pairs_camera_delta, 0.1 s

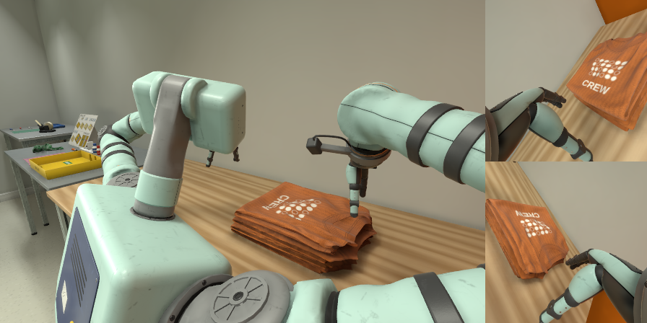R 217 75 496, 4 96 27, 44 -26 86, 81, tips 12 -10 103, 18 87 105, 3 90 106. L -61 -1 806, 3 96 27, -83 18 -53, 81, tips 12 10 103, 18 -89 104, 3 -89 105. Base. Camera 437, -4 -96 -27

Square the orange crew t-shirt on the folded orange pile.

done
